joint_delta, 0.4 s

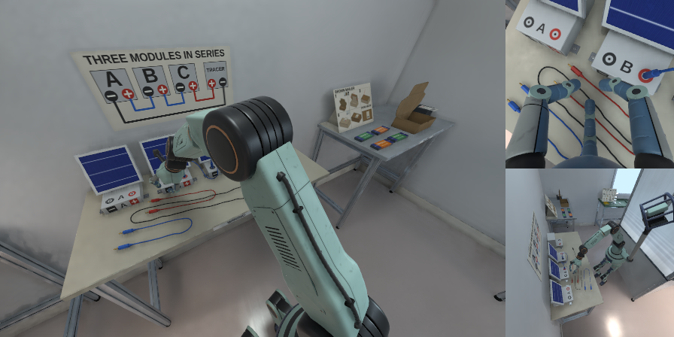R joints 1 23 91 31 27 85, 638 50 952, 52 22 -82, -23 -89 -39, 33, tips 0 -25 147, 21 12 146, -21 13 147. Torso joints 183. Base. Camera 38 149 1443, 54 -55 -63, -71 -70 0

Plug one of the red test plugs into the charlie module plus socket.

R512511543775477482501t500499501i500500500m501499500
